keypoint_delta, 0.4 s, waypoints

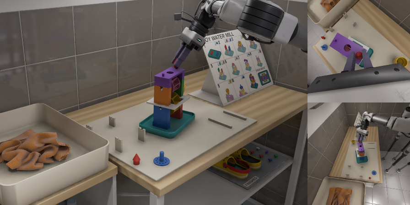R 89 359 1235, -52 84 -13, -23 0 97, 21. Base. Camera 590, 1 38 92, 100 -2 0

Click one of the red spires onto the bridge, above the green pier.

R500508500495500520505500479 B500500500
